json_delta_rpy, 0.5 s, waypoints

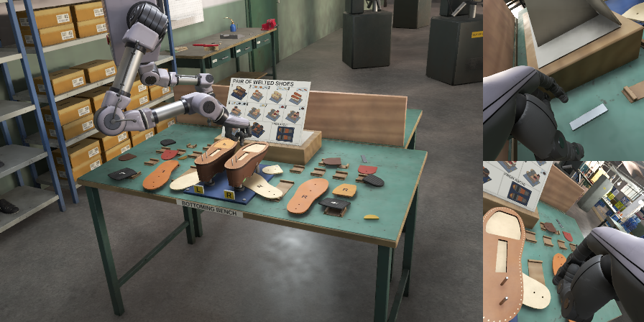R 307 -290 221, 16 -1 -99, 97 19 16, 0, tips 21 45 81, 20 47 125, 5 43 75, -11 40 66, -27 37 60. L 386 412 59, -19 -8 -98, -74 66 10, 42, tips 15 -8 124, 24 -86 126, 5 -43 75, -11 -40 66, -27 -37 59. Base. Camera -140 -1801 837, 26 88 -40, 95 -31 -7

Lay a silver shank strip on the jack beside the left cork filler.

{"right": {"position": {"x": -0.5, "y": 0.0, "z": -0.1}, "rotation": {"roll": 0.1, "pitch": 0.1, "yaw": 0.0}, "thumb": {"thumb_x": 0.4, "thumb_y": 0.0, "thumb_z": 0.8}, "index": {"index_x": 0.3, "index_y": 0.0, "index_z": 0.3}, "middle": {"middle_x": 0.0, "middle_y": -0.2, "middle_z": 0.3}, "ring": {"ring_x": 0.1, "ring_y": 0.0, "ring_z": 0.4}, "little": {"little_x": 0.1, "little_y": 0.1, "little_z": 0.1}}, "left": {"position": {"x": 13.3, "y": -2.9, "z": -0.2}, "rotation": {"roll": -1.9, "pitch": 2.0, "yaw": -1.4}, "grip": 0.17, "thumb": {"thumb_x": 0.0, "thumb_y": -17.3, "thumb_z": 0.1}, "index": {"index_x": -1.9, "index_y": 20.9, "index_z": 0.1}, "middle": {"middle_x": 0.0, "middle_y": 0.1, "middle_z": -0.7}, "ring": {"ring_x": 0.1, "ring_y": 0.6, "ring_z": -0.7}, "little": {"little_x": 0.2, "little_y": 0.2, "little_z": -0.3}}, "base": {"forward": 0.0, "left": -0.1, "turn_left": 0.0}}
